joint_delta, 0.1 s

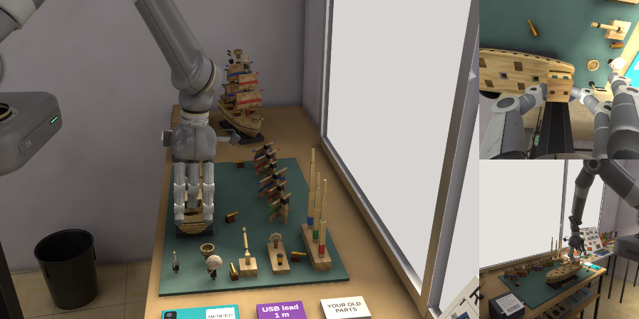R joints -57 49 -49 124 44 50 34, 444 99 135, -11 -3 -99, 18 -98 1, 38, tips 0 -32 176, 30 98 175, 0 29 177, -30 104 173. Torso joints 845. Base. Camera 598 -830 668, -4 90 -43, 100 3 -3

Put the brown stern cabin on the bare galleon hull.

R503504505500506496498485t500520494i500500500m500472490r500503498
